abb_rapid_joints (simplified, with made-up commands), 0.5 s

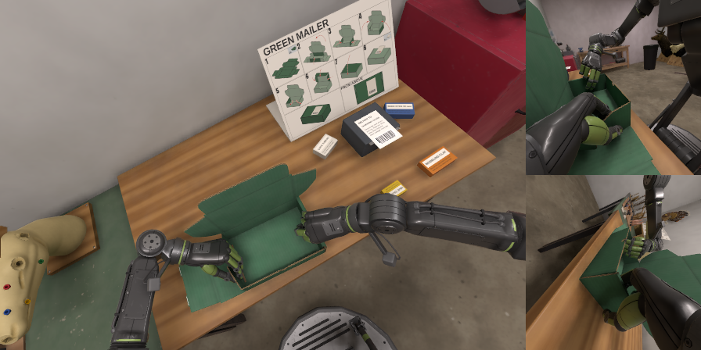R joints 30 53 -54 116 62 -39 -51, 437 -129 35, 53 7 -85, 1 100 8, 26, tips 15 26 124, 23 66 125, 6 67 125, -10 40 62, -21 39 59. L joints 49 26 -54 59 112 -96 -64, 411 112 31, -56 -19 -81, 6 96 -27, 0, tips 19 -42 125, 19 -58 126, 4 -52 125, -12 -47 121, -28 -50 109. Torso joints 425. Base. Camera 263 -31 729, 48 -6 -88, -42 -89 -17
T_ROB_R: MoveAbsJ [30.4,53.4,-53.8,115.6,61.9,-38.5,-51.4], v10, fine, tool0;
T_ROB_R: g_MoveTo 25.8;
T_ROB_R: Set_thumb [15.5,25.8,124.1];
T_ROB_R: Set_index [23.5,66.3,125.5];
T_ROB_R: Set_middle [6.0,66.9,125.1];
T_ROB_R: Set_ring [-10.0,39.7,62.4];
T_ROB_R: Set_little [-21.3,39.5,59.2];
T_ROB_L: MoveAbsJ [48.8,26.3,-53.5,58.8,111.7,-95.6,-64.4], v10, fine, tool0;
T_ROB_L: g_MoveTo 0.0;
T_ROB_L: Set_thumb [18.7,-41.7,124.6];
T_ROB_L: Set_index [18.7,-58.0,125.9];
T_ROB_L: Set_middle [4.0,-52.4,125.5];
T_ROB_L: Set_ring [-12.3,-46.6,120.8];
T_ROB_L: Set_little [-27.7,-50.4,109.4];
Set_torso [424.6];
Set_base [0.0,0.0,0.0];

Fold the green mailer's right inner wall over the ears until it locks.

T_ROB_R: MoveAbsJ [39.7,48.6,-54.9,105.5,83.0,-54.6,-53.1], v100, fine, tool0;
T_ROB_R: g_MoveTo 10.1;
T_ROB_R: Set_thumb [14.9,32.4,124.1];
T_ROB_R: Set_index [23.5,56.0,125.6];
T_ROB_R: Set_middle [6.0,57.0,125.2];
T_ROB_R: Set_ring [-10.1,40.5,66.4];
T_ROB_R: Set_little [-21.4,39.5,58.6];
T_ROB_L: MoveAbsJ [49.0,26.1,-53.7,58.2,112.2,-96.8,-62.7], v10, fine, tool0;
T_ROB_L: g_MoveTo 34.6;
T_ROB_L: Set_thumb [15.3,-21.6,123.9];
T_ROB_L: Set_index [21.0,-71.8,125.6];
T_ROB_L: Set_middle [3.9,-71.6,125.1];
T_ROB_L: Set_ring [-13.0,-71.7,122.2];
T_ROB_L: Set_little [-25.8,-77.6,108.0];
